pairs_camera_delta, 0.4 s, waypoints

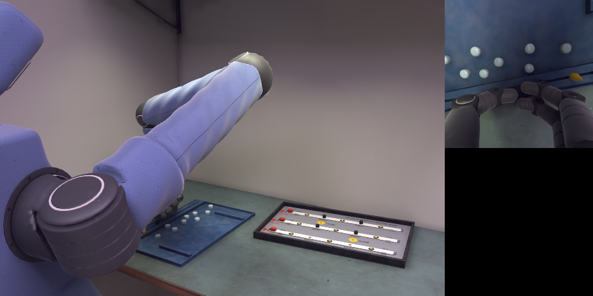R -197 230 1514, 4 97 25, -76 20 -62, 1, tips 0 -14 159, 15 13 161, -15 7 159. Base. Camera 635, -3 -97 -26

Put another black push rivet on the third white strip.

position x=+9 y=-23 z=-11 grip=-1 thumb thumb_x=+0 thumb_y=+5 thumb_z=-3 index index_x=+0 index_y=-8 index_z=-4 middle middle_x=+0 middle_y=-1 middle_z=-1 | base forward=+0 left=+0 turn_left=+0.0
